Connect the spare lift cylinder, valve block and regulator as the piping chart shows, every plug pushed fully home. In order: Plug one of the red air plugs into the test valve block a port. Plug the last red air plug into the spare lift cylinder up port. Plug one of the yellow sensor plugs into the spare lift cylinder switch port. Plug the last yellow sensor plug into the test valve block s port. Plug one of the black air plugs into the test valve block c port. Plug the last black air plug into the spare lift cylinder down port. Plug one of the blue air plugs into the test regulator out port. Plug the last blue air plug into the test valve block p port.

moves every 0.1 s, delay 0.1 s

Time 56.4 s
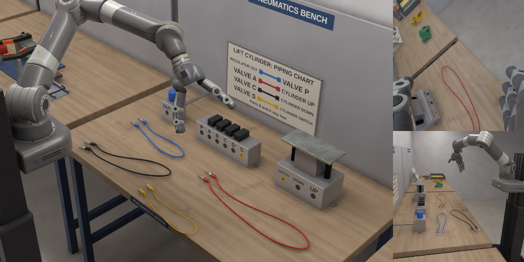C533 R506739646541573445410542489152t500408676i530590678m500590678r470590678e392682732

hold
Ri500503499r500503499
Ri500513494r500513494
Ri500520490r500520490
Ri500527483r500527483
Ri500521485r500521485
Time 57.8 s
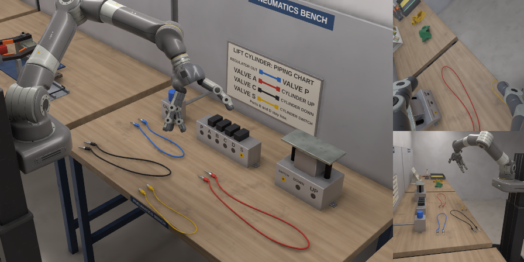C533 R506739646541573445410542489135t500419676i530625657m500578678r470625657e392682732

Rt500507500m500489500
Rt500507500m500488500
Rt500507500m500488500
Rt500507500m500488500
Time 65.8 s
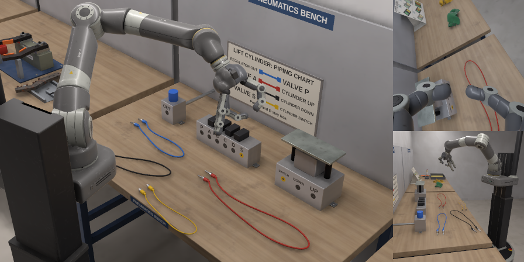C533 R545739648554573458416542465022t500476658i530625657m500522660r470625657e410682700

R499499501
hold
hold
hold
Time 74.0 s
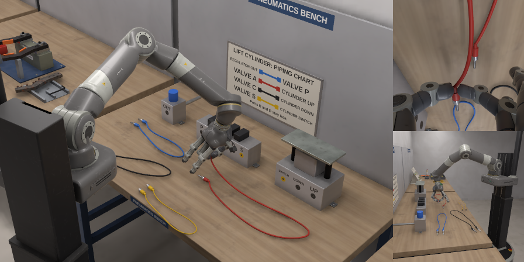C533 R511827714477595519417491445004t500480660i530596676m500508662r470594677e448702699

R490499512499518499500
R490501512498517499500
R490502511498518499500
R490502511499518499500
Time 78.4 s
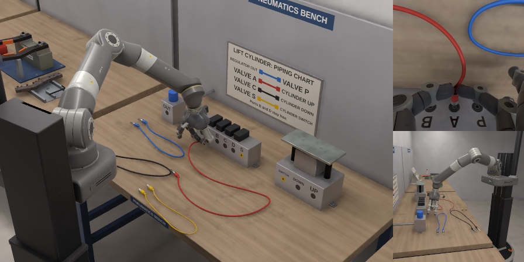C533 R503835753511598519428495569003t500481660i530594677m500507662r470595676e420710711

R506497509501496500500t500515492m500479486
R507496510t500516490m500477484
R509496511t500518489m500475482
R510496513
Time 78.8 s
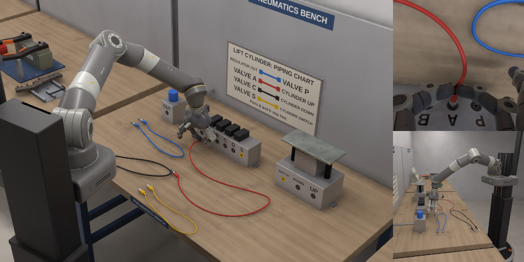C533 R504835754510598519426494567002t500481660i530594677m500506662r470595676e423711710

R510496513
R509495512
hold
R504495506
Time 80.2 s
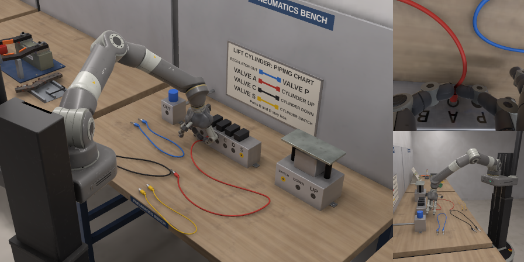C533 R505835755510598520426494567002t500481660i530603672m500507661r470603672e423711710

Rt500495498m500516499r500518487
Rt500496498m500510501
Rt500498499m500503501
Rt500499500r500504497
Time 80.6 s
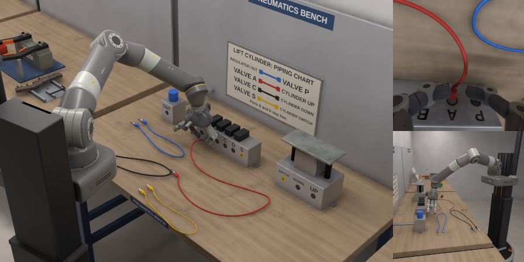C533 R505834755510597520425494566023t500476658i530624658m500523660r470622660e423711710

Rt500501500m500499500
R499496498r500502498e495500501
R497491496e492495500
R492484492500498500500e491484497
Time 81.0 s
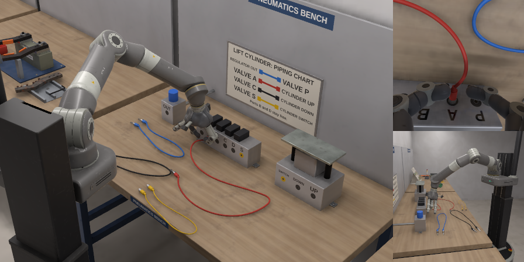C533 R505833755510597520425494566023t500476657i530624657m500522660r470625657e421710710

R489479486500496499500
R486479481500493499500
R485483477500489500500
R487491477500486500500
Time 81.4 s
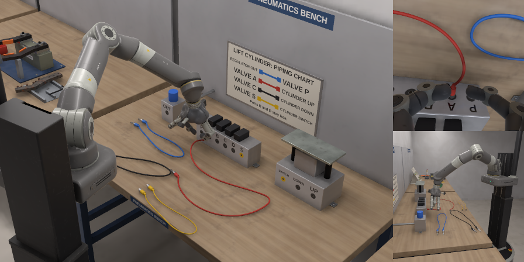C533 R500826749510597521421495561022t500476657i530624657m500522660r470625657e417701709

R490497478500484500500
R491500478501483500500
R492500478501483500500
R492500479501483501500
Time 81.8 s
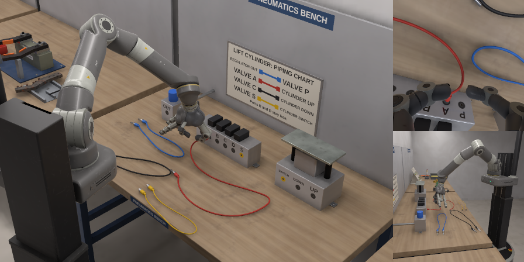C533 R495823738505597525408495538022t500476657i530624657m500522660r470625657e418692705

R492501479501483501500
R493501479500483500500e505495497
R493500479501482500500e504497498
R493500479501482500500
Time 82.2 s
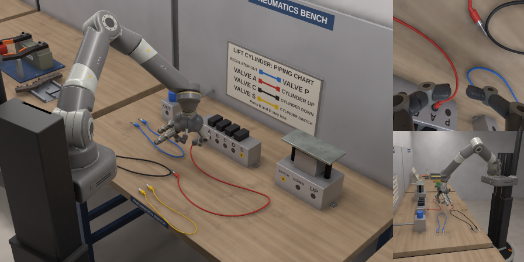C533 R492824730499596526401495515022t500476657i530624657m500522660r470625657e420690703

R493501479501483500500
R493501479501483500500
R492501479501483501500
R492501479501483501500
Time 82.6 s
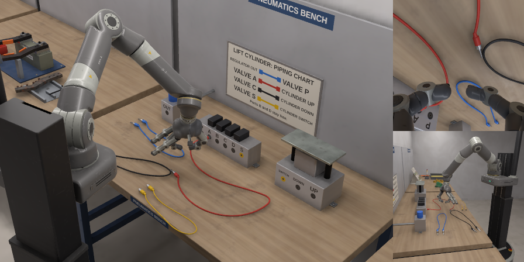C533 R488824720491596527401495485022t500476657i530624657m500522660r470625657e424688702

R493500479501483501500
R492500479501483501500
R492501480501483501500
R493501481500484500500
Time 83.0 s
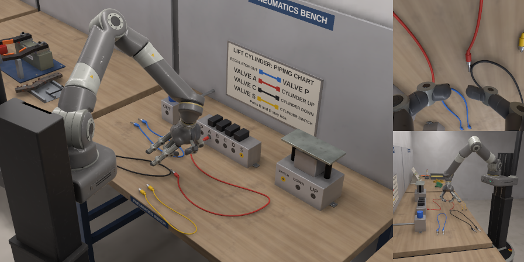C533 R484824711483595525409495459022t500476657i530624657m500522660r470625657e427687700

R494500483500486500500e502503501
R495500488500489501500e502502501
R497501492500493501500e502502501
R499501496e501502501
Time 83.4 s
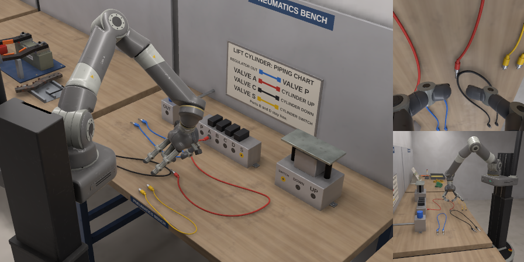C533 R481824704478595522419495442022t500476657i530624657m500522660r470625657e428688701

hold
R500499500500500500500
hold
R500501500
R500507500
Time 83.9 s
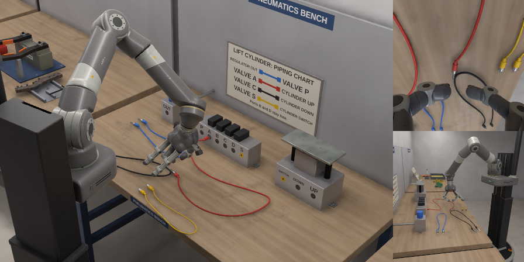C533 R481824704478595522420495441022t500476657i530624657m500522660r470625657e428688701

R500514501
R500523502500499500500
R500530502
R500531502500499500500
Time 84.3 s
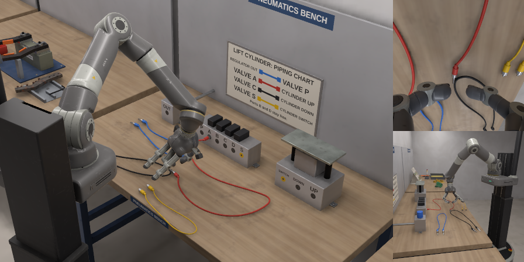C533 R481832704478595522420495440022t500476657i530624657m500522660r470625657e431695703

R500528501
R500522500
R500517500e503515504
R500511500e501511503
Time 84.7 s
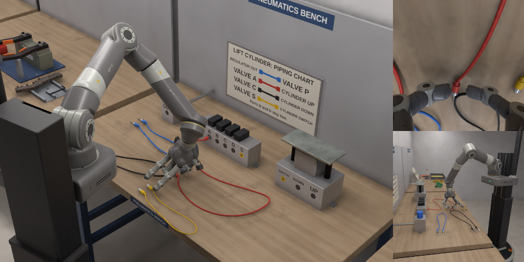C533 R481843705477595521421495440022t500476657i530624657m500522660r470625657e434703705

R499506500
R500502500
hold
hold
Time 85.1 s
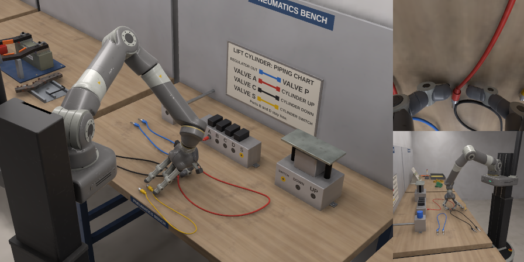C533 R481846705477595521421495440022t500476657i530624657m500522660r470625657e435705706

hold
hold
R501500499t500504501m500495500
R501500498
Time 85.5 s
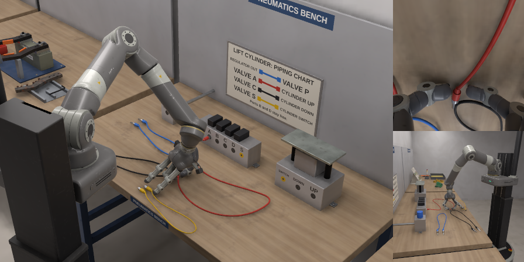C533 R481846705477595521421495440022t500476657i530624657m500522660r470625657e435705706

Rt500504500m500495500
Rt500504500m500495500
R500501500m500495500
Rt500503500m500495500
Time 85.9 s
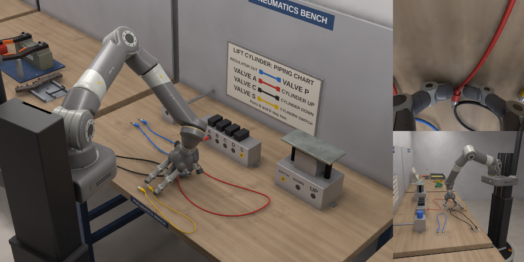C533 R481846704477595521421495440012t500481658i530624657m500516660r470625657e435705706

Rt500504500m500495500
Rt500499500m500495500
Rm500494499
Rm500494499
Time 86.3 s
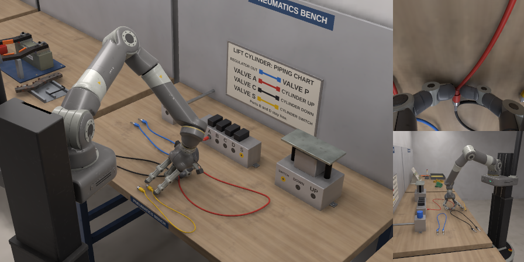C533 R481846704478595521420495440006t500482658i530624657m500512661r470625657e435705706

Rt500501499m500498498
Rt500505498i500498502m500494496r500497503
Rt500509496i500494505m500488493r500493506
Rt500512494i500492506m500483489r500493506
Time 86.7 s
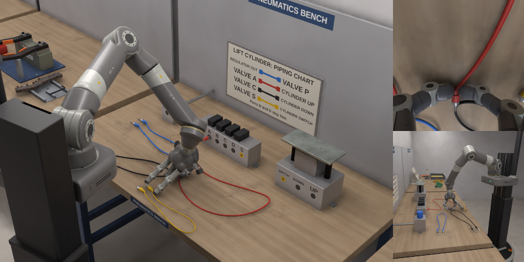C533 R481846704478595521420495440005t500481658i530624657m500510660r470625657e435705706

Rt500510495i500492506m500486491r500492506
Rt500508496i500492506m500488493r500492506
Rt500509495i500492506m500486492r500492506
Rt500510495m500484491r500492505
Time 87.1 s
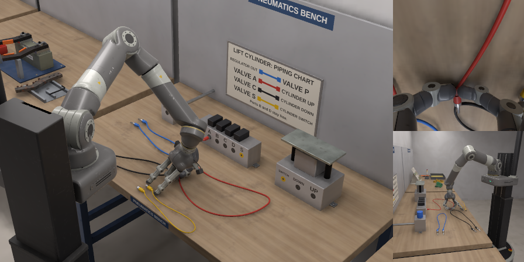C533 R481846704477595521420494440001t500484658i530618662m500508660r470613666e435705706

Rt500511494i500492506m500484490r500492505
Rm500483490r500492505
Rr500492504
Ri500492506
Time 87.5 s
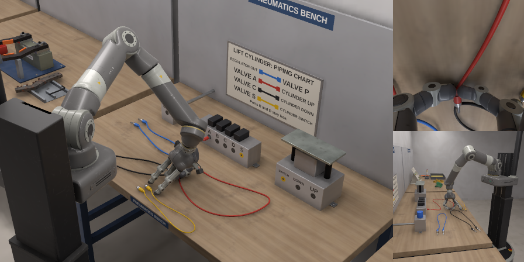C533 R481846704477595521420494440001t500484658i530617663m500508660r470604672e435705706

Rr500496502
Rt500511494r500495502
hold
hold
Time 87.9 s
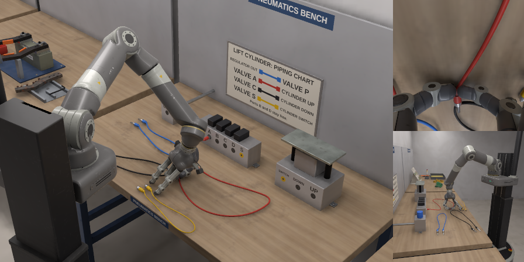C533 R481846704477595520421493440001t500484658i530616664m500508660r470597675e435705706

hold
R501498501t500513493m500480488
R501493500t500514492m500479486
R504485498501501499500i500492505m500478485
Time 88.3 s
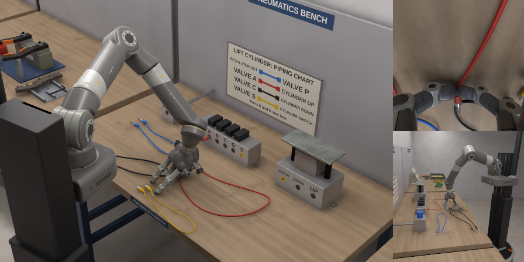C533 R481845704477595521420494440000t500485658i530612667m500508660r470595676e435704705

R508478495501503499500t500514492i500492505
R516471490501505499500t500511494i500492505m500482489r500499501
R524467486501507499500t500508496i500492505m500487493r500497501
R530469482500510499500t500507497m500489494r500498501e509482489
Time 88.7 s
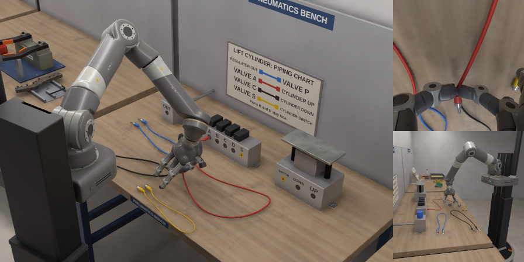C533 R488833700480595523416496446000t500485658i530602673m500508661r470594677e436695701

R533474480499512499500t500508496i500498501m500487493
R536482477499514498500t500509495m500485491r500501499
R540489476500516498500t500511494m500482489r500501499
R541494475500517498500t500512493m500480487
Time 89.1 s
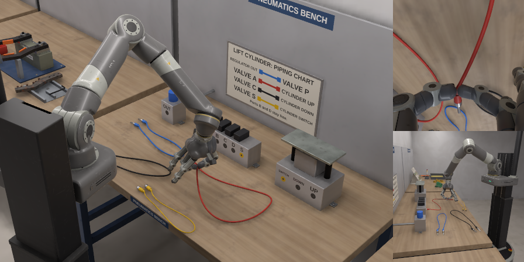C533 R504824690488596526406498465000t500485658i530600675m500508661r470593677e444691696

R541496475499517497500t500514492i500499500m500479485r500501500e521505492
R541497475498518497500t500515491m500477484r500501500e519507493
R541497476499518497500i500499500m500478485e521507491
R541499474499518497500t500512493i500498500m500481488r500502499
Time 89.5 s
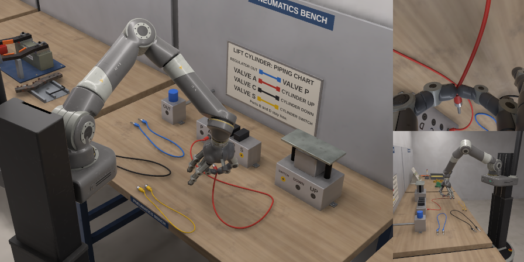C533 R523823679498596527400501492000t500485658i530599675m500508661r470594676e454693692

R541500474498518498500t500509494i500500499m500484490r500504498
R541501476498518498500t500507496i500504498m500488493r500507497
R541502476498518497500t500505497i500508496m500491495r500510495
R541503475498518497500t500504498i500511494m500493496r500511494
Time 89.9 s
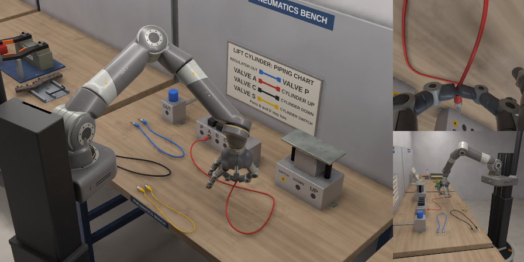C533 R539823669507597524401503516000t500485658i530600673m500509661r470600674e461696688

R542503475498517498500i500511494r500511494e520517490
R542504475498517498500i500509495r500508495e520520490
R542506475498518498500i500505496r500505496
R541507476498518498500i500503498r500503497
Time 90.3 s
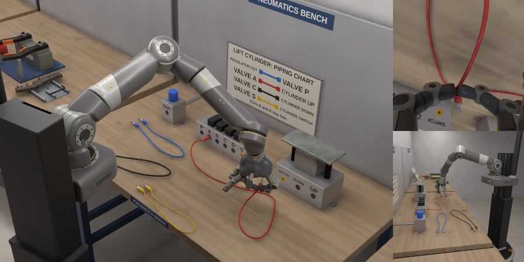C533 R560825656515597517411506545001t500484659i530613666m500509661r470612667e474706681

R541508476498518498500i500502498r500503498
R541509477497518498500
R539510480497517498500
R534511489498515498500
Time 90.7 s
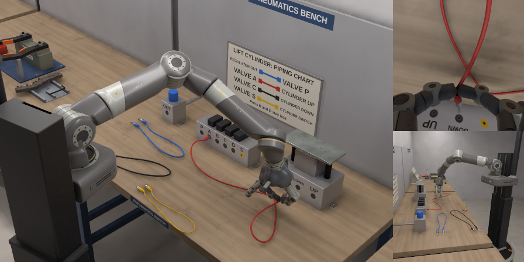C533 R576829647519598510424508565001t500484659i530615665m500509661r470616664e481714676

R529513497498512498500
R523515506498509498500
R518515511499507499500
R512511511499505499500
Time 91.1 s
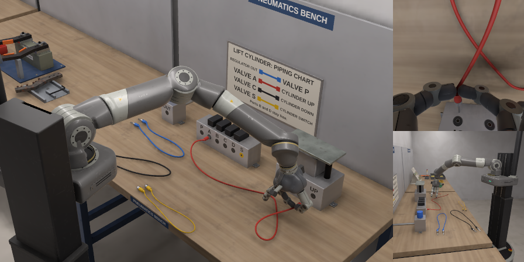C533 R589836647521598503438511578001t500484659i530615664m500509661r470615665e487727669

R507506507500503499500
R502502504
R500500501i500501500
R500500501500500499500
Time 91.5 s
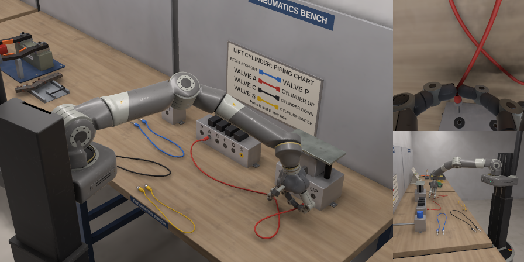C533 R590837649522598502440511579001t500484659i530615664m500509661r470615665e488730669

Ri500498501r500499501
Ri500501499r500498501
Ri500500499
Ri500497502r500498501
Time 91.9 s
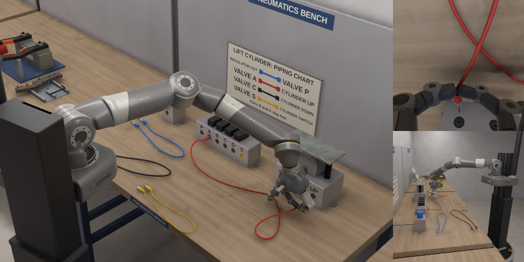C533 R590837649523597502441512580001t500484659i530616664m500509661r470613666e487730670

hold
R500499500r500498501
R502497502502501498500
R504495503504501497500
R504495505504501497500
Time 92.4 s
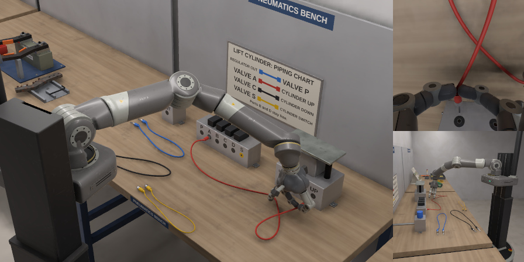C533 R591837650524597503441512580001t500484659i530612667m500509661r470611667e487729670

R505497504502501498500
R505499505501500499500
R505500504
R504499504500497500500
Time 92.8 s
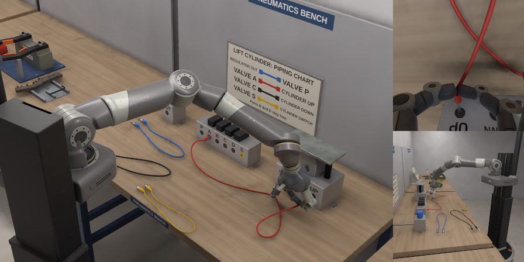C533 R593836652527596507442510581001t500484659i530612667m500509661r470611667e488728669

R503499503499493500500t500505497i500498501m500491495r500499501
R503499503499490501500i500496503r500497502
R504499504500489501500t500506497i500495503m500490495r500496503
R504499504500489501500i500495503m500490494r500495503
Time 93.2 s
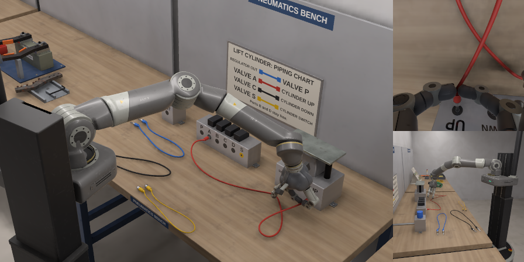C533 R595835653525596509434511574001t500484659i530610668m500509661r470609668e489729666

R504500506499488501500t500507496i500496502m500489494r500495503
R504499507499488500500t500508496i500497502m500488493
R504499509500490500500t500507496i500499501m500489494r500499501
R503499509i500501499r500502499
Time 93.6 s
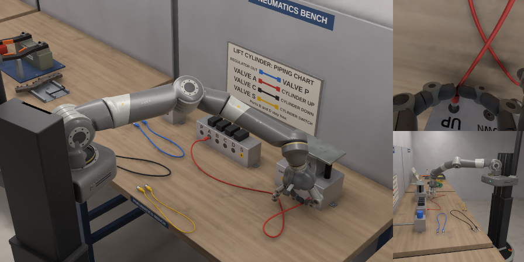C533 R596835654522597511422511562002t500484659i530605671m500509662r470604671e491731663

R504499510t500506496i500504498m500492495r500504498
R505498511t500505497i500507496r500507496
R506498512t500506497i500507496m500491495r500507496
R507498514501498499500t500507496
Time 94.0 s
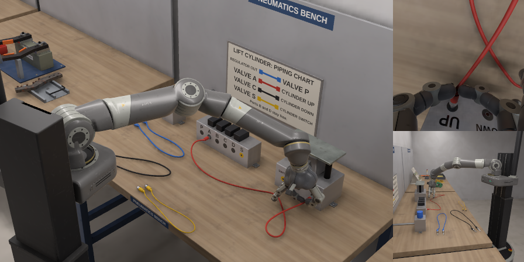C533 R597836655521597511421510560002t500483659i530609669m500509662r470609669e492732662

R507498513i500502498m500490494
R507497513i500502498m500489494r500502498
R506497513t500508495i500500499m500488493
R506497514i500498501r500500499
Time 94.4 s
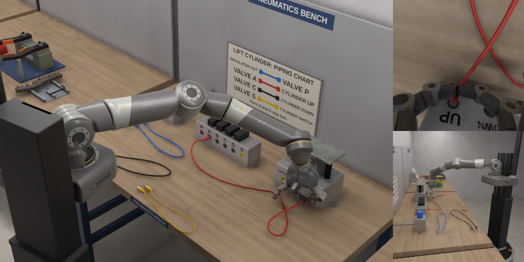C533 R599836657521597511421510560002t500483659i530613666m500509662r470614666e493733660

R505497513t500509495i500497502m500487492r500496502
R502497508i500497502m500486492r500495503
R499497503t500510494i500497502m500485491r500496503
R498498501i500497502r500497502
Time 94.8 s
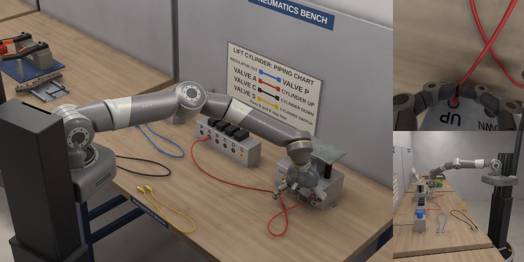C533 R599836657521597512421510560002t500483659i530610668m500509662r470610668e492732661

R497498500t500511493i500497502m500484490r500497502
Rt500509495m500488493
Rt500506496i500501500m500492495r500501500
R499499499t500506497i500504497m500493496r500504498
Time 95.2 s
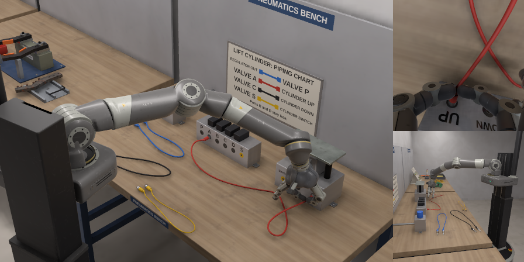C533 R598835657522597512420510559001t500483659i530607670m500508661r470607670e492732661

R499499499500500500500i500506496r500506496
hold
Rm500491494
R498499500t500506496m500492494r500502499
